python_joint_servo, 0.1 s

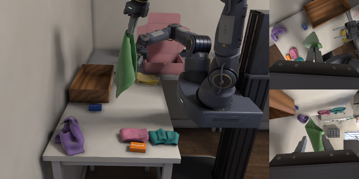R joints 76 70 81 122 -26 32 109, 414 -102 954, 25 93 -27, -97 26 0, 46. L joints -21 11 11 87 -16 76 1, 431 79 1158, 22 -20 -95, -53 -84 6, 4. Torso joints 480. Base. Camera 440 1113 1371, -3 -91 -42, -100 2 3
right.servo_j([1.322, 1.217, 1.419, 2.127, -0.455, 0.555, 1.907])
right.gripper.move(0.046)
left.servo_j([-0.367, 0.187, 0.195, 1.511, -0.277, 1.335, 0.011])
left.gripper.move(0.004)
torso.move(0.480)
base.move(0.000, 0.000, 0.000)

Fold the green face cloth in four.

right.servo_j([1.334, 1.205, 1.405, 2.172, -0.461, 0.476, 1.928])
right.gripper.move(0.043)
left.servo_j([-0.393, 0.201, 0.179, 1.495, -0.287, 1.356, 0.195])
left.gripper.move(0.000)
